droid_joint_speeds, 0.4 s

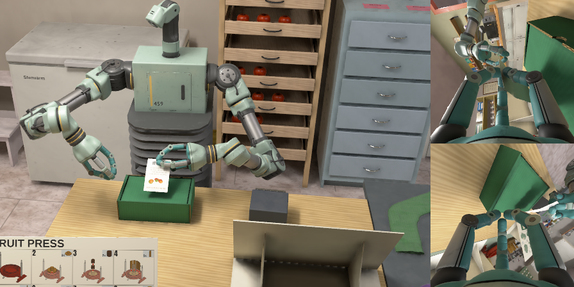R joints 74 40 -50 92 -115 111 106, 532 -145 946, 2 59 -81, 2 81 59, 7, tips 0 -12 146, 10 5 146, -9 5 146. L joints 35 29 -25 117 -103 63 151, 475 7 964, 19 -98 -9, -34 1 -94, 0, tips 0 10 145, 6 -3 145, -6 -3 145. Torso joints 248. Base. Camera 1977 223 1938, -86 -2 -51, -4 100 2

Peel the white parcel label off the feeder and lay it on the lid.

[0.00, 0.00, 0.00, 0.00, 0.00, 0.00, 0.00, 0.94, 0.000, 0.000, 0.000, 0.000, 0.000, 0.000, 0.000, 0.000, 0.000, 0.01, -0.05, -0.05, -0.01, -0.06, -0.03, 0.03, 1.00, 0.000, 0.000, 0.000, 0.000, 0.000, 0.000, 0.000, 0.000, 0.000, 0.000, 0.000, 0.000, 0.000]
